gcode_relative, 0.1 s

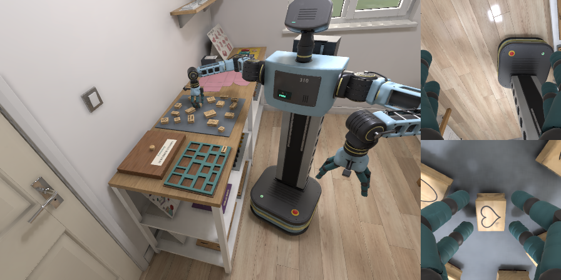R 74 -651 34, 0 0 -100, -95 -30 0, 40, tips 19 -28 131, 19 28 131, -19 28 131, -19 -28 131. L 431 286 181, 0 0 -100, 0 -100 0, 112, tips 19 66 131, 19 -66 131, -19 -66 131, -19 66 131. Base. Camera 1006 268 777, -57 -52 -64, -60 79 -12

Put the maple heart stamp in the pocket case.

T1 G91 G1 X0.0 Y0.0 Z0.0 A0.0 B0.0 C0.0 S37.6
T1 M100 (thumb) 0.0 3.0 0.0
T1 M100 (index) 0.0 -2.5 0.0
T1 M100 (middle) 0.0 -2.8 0.1
T1 M100 (ring) 0.0 2.2 0.1
